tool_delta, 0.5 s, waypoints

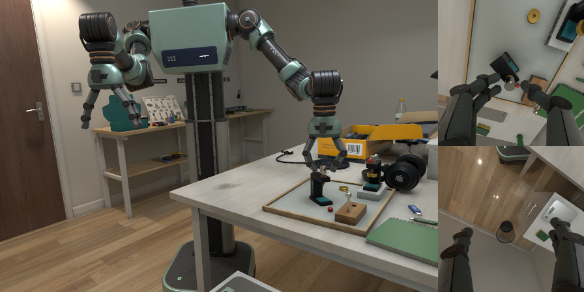R -287 71 769, 0 100 0, 98 0 -18, 126, tips 0 -75 146, 12 74 147, -12 74 147. L 289 236 822, 0 100 0, 90 0 -44, 32, tips 0 25 145, 12 -26 146, -12 -24 147. Base. Camera 1108, -1 19 98, 100 6 0

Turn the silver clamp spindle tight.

R500500500500500500500 L502500499500500373499t500500500i500501500m500500500 B500500500
